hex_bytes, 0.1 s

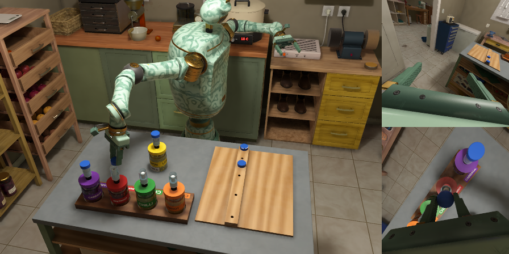R -320 880 1041, -17 98 -13, -61 -1 79, 38. L 559 859 1959, 27 34 -90, -96 -1 -29, 110. Base. Camera 1125, -2 58 82, 100 3 0

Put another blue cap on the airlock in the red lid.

811810806800800800FFF800800800800800800000800800800
